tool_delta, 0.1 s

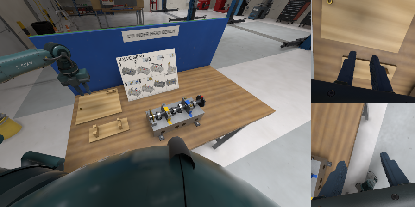R 472 178 190, 20 95 25, 76 1 -65, 58. L -373 376 408, 0 100 0, 94 0 34, 25. Base. Head 10 49. Camera 567, 0 75 66, 100 0 0

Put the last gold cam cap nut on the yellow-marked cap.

R500500500 L521467515500500463500
